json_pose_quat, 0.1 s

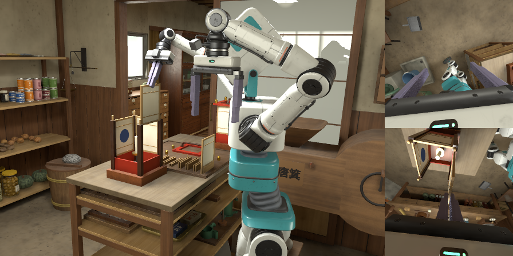R 514 -142 455, 18 47 -86, -94 35 0, 5. L 180 400 431, 0 0 -100, 87 -50 0, 128. Base. Camera 111 1350 604, 13 -97 -22, -99 -14 3
{"right": {"position": [0.514, -0.142, 0.455], "rotation": [0.216, -0.549, 0.794, 0.148], "gripper": 0.005}, "left": {"position": [0.180, 0.400, 0.431], "rotation": [0.002, 0.866, 0.499, -0.001], "gripper": 0.128}, "base": [0.000, 0.000, 0.000]}

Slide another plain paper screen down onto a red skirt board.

{"right": {"position": [0.514, -0.142, 0.436]}}
